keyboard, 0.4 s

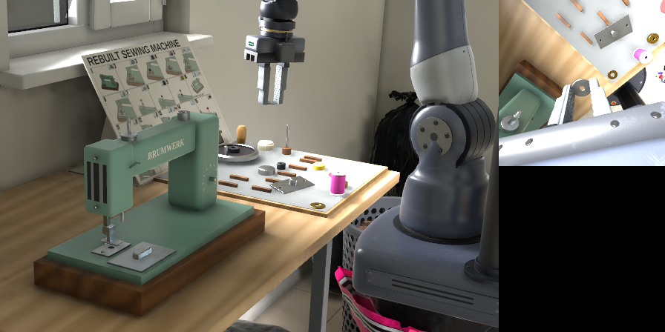R 56 336 1555, -4 100 -2, 85 4 53, 25. Base. Camera 558, 1 29 96, 100 -4 0

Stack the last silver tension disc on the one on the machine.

> a40 r39 s76 q9 x25
